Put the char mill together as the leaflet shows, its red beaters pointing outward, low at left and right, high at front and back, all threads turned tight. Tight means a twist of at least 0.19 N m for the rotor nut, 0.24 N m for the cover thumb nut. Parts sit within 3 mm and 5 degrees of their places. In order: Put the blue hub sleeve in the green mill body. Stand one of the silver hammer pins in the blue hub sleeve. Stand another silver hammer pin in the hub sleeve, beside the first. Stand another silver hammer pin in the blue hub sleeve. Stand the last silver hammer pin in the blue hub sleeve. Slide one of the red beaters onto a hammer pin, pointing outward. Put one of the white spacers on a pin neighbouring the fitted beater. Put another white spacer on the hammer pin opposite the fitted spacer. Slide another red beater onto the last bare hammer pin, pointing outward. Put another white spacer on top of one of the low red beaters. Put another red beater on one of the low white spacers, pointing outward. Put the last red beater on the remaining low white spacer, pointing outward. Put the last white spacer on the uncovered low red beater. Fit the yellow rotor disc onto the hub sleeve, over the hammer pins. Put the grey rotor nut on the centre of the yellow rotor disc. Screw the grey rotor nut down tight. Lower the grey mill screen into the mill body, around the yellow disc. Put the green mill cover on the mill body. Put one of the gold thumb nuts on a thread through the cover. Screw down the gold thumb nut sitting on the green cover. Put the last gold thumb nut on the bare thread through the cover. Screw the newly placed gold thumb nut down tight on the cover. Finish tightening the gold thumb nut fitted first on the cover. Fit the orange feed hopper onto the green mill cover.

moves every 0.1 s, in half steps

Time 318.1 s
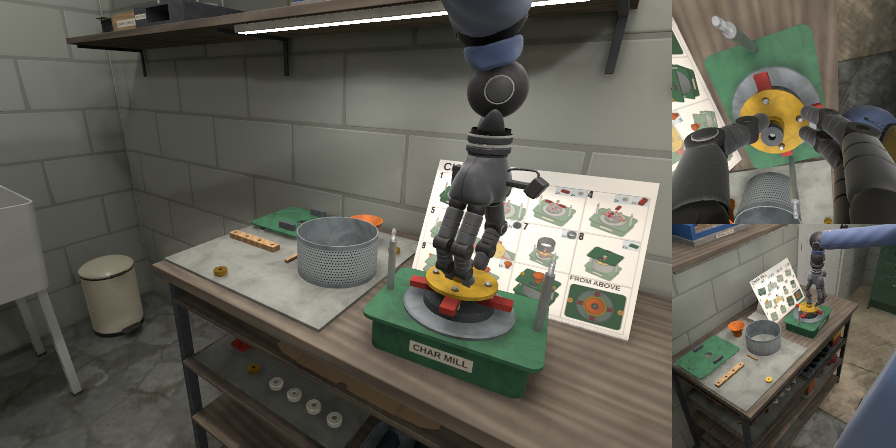C520 R554566385500600500423500436040t500469676i515531678m485532678e499451293

R475498559t500499501e503498548
R448494546
R441496515t500498500
R449496486
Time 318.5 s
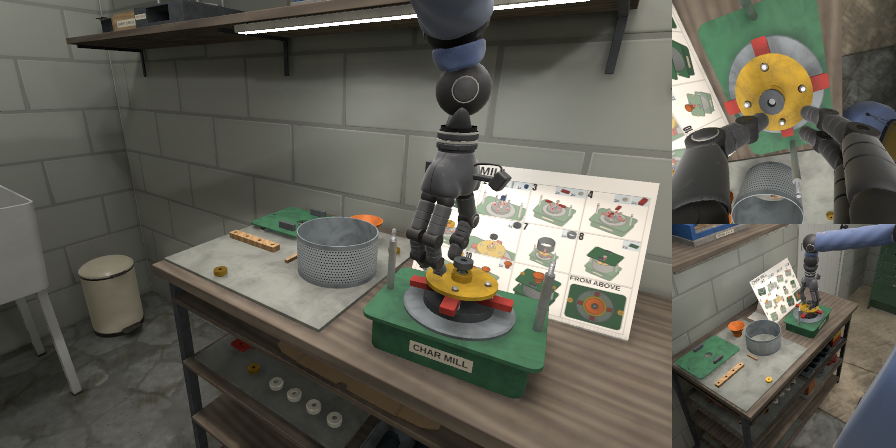C520 R545566391500600500423500436041t500468676i515531678m485532678e499450298

R476500477t500499500
R513500493
R535498502
R542498492
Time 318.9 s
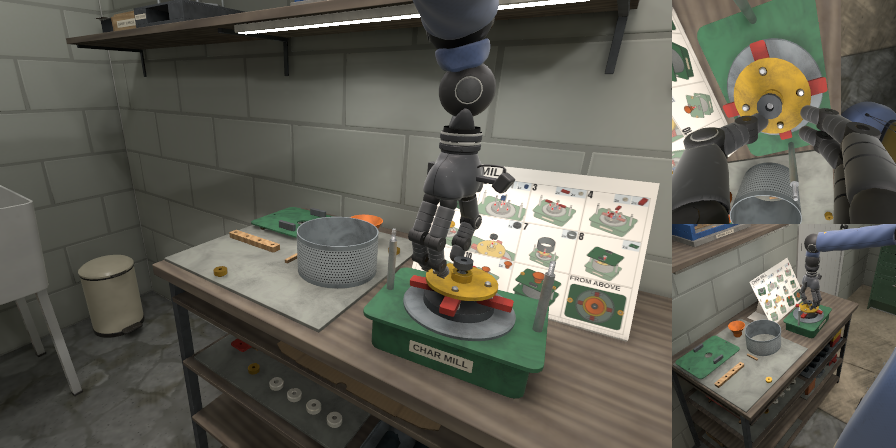C520 R547566390500600500424500435042t500467677i515531678m485532678e499451296

R536498473t500499500
R521496457
R504496451
R487496454t500506499e496502462
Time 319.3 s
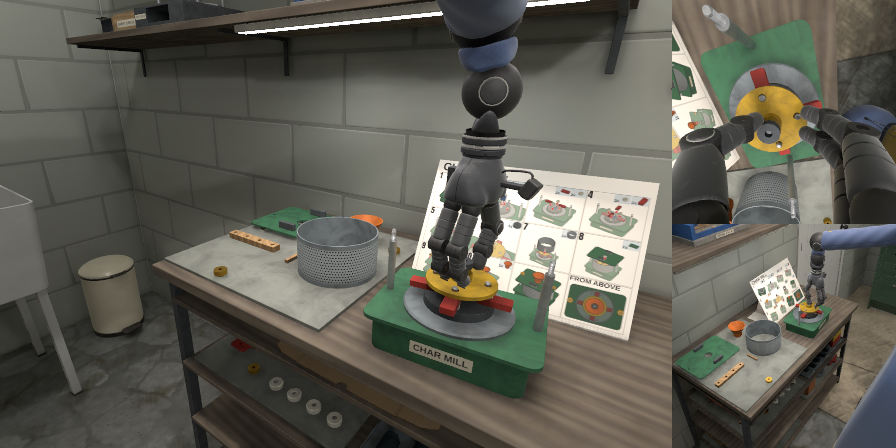C520 R552566382500600500423500436048t500461677i515531678m485532678e499451291

R491496473t500508499e497498483
R513492504t500509499
R521494535t500506499
R505498558t500502500
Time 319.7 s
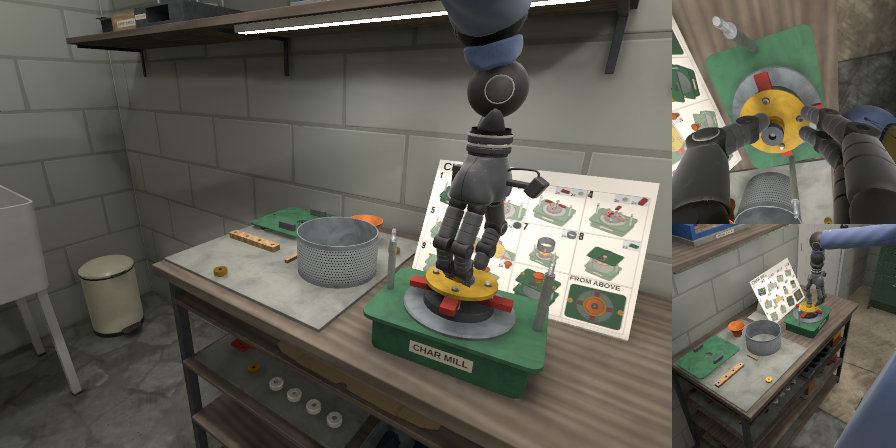C520 R554566385500600500423500436039t500470676i515531678m485532678e499450293

R475498559t500499500
R448494546t500498500
R440494517
R447498485
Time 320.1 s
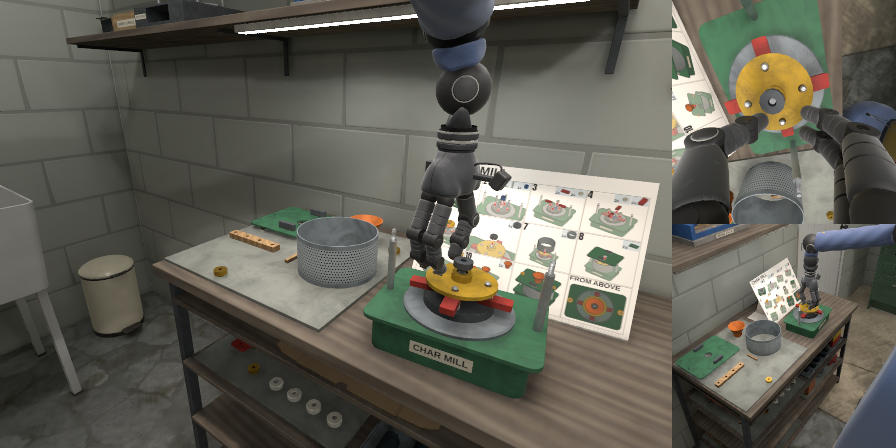C520 R545566392500600500423500436041t500468676i515531678m485532678e499450297

R477500475t500499500
R513500491
R535498502e502502523
R542498492e501498521
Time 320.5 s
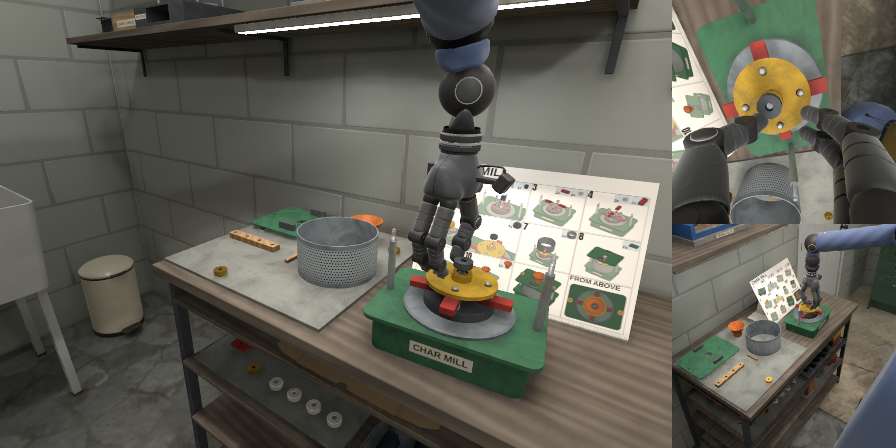C520 R547566390500600500424500435043t500466677i515531678m485532678e499451296

R536496473e501506498
R521496457e501510480
R504496451e498504468
R487496454t500506499
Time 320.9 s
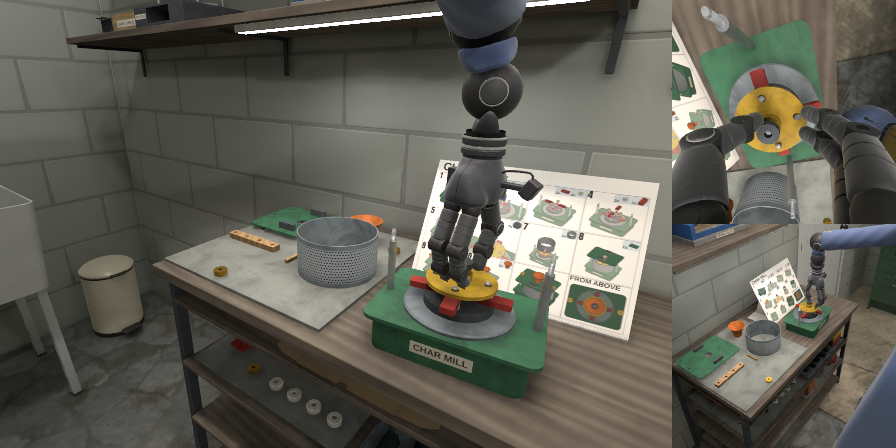C520 R552566382500600500423500436048t500461677i515531678m485532678e499450292

R492494476t500508499
R515494505t500509499
R520494537t500506499
R503498557t500502500
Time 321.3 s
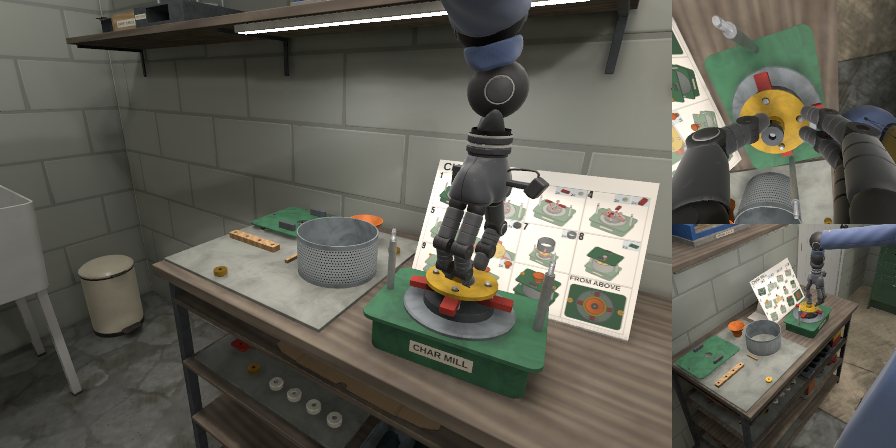C520 R554566385500600500423500436039t500470676i515531678m485532678e499451293

R475496559t500498500
R448494546
R440494517t500498500
R448498483
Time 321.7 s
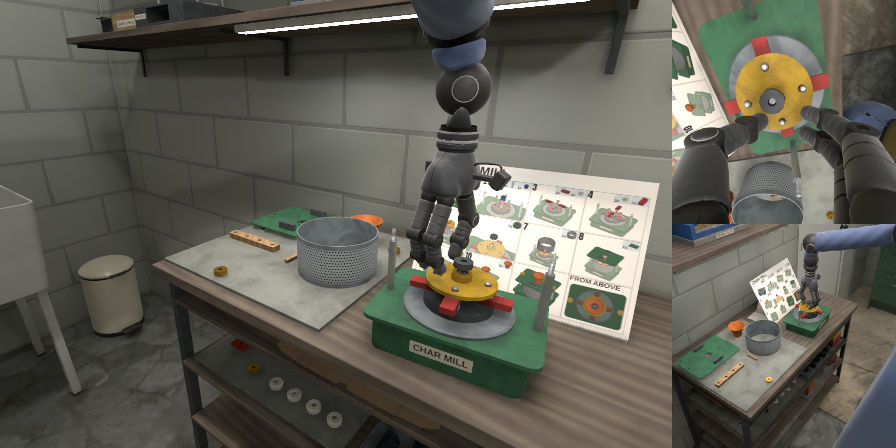C520 R545566392500600500423500436041t500468677i515531678m485532678e499450297

R477500475
R513500493e501502507
R535498502
R541498494t500499500
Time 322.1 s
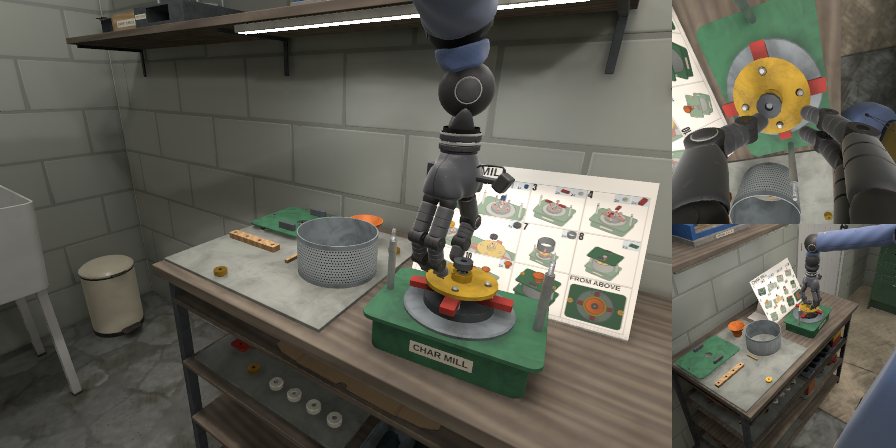C520 R547566390500600500424500435042t500467677i515531678m485532678e499450296

R538498474t500499500
R524496456
R504494451t500503500
R487494454t500506499
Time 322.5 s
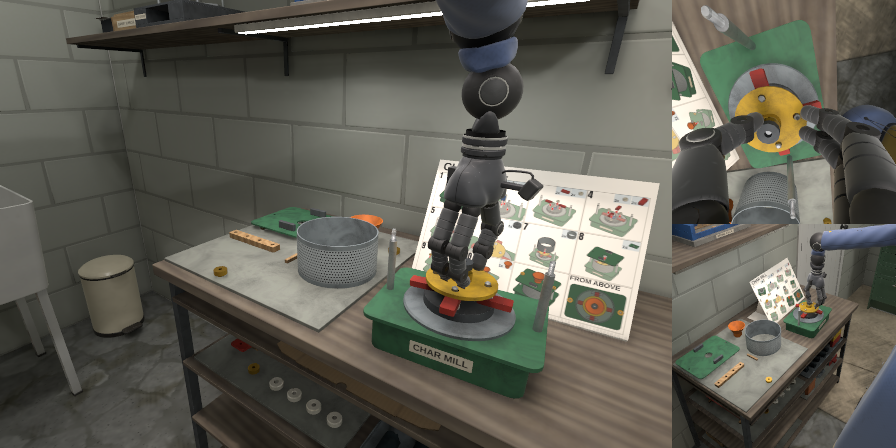C520 R552566382500600500423500436048t500461678i515531678m485532678e499451291

R493494474t500508499
R515494505t500509499
R522496538t500506499
R507502562t500502500
